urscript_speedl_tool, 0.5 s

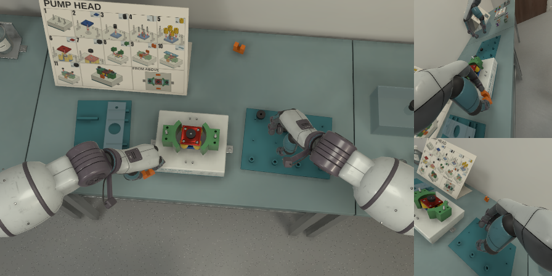R 208 1281 423, -22 98 -3, -17 0 99, 36, tips 21 30 154, 33 86 155, 9 86 155. L -157 1316 344, -1 100 1, -87 0 -50, 14, tips 22 -35 153, 23 -84 154, 9 -55 79. Base. Camera 1437, 1 95 32, 100 -1 0

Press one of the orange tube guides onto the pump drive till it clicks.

speedl(in_tool([0.000, 0.000, 0.000, 0.00, 0.00, 0.00]), a=5) # right
rq_move(177) # right
set_thumb([0.000, 0.000, 0.000]) # right
set_index([0.000, 0.000, 0.000]) # right
set_middle([0.000, 0.000, 0.000]) # right
speedl(in_tool([0.023, -0.189, -0.012, -0.01, 0.02, 0.94]), a=5) # left
rq_move(255) # left
set_thumb([0.000, 0.000, 0.000]) # left
set_index([0.000, 0.000, 0.000]) # left
set_middle([0.000, 0.000, 0.000]) # left
set_base([0.000, 0.000, 0.000])
